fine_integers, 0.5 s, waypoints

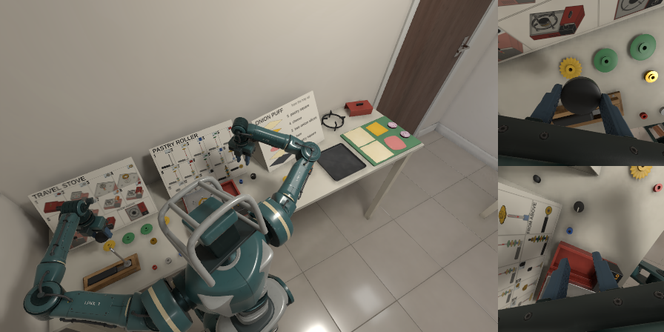R 380 -353 201, 0 0 -100, -92 -39 0, 35. L 517 302 128, 1 1 -100, -68 -73 -1, 57. Base. Camera -271 109 1101, 52 -39 -76, -65 -76 -5
37965,-35259,20134,-26152,17358,23,3489,51696,30210,12830,-29167,11427,-119,5661,0,0,0

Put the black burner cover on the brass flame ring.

37971,-35275,20128,-26146,17354,18,3489,45785,11728,14736,-29219,11731,-29,4668,-4,-6,-1
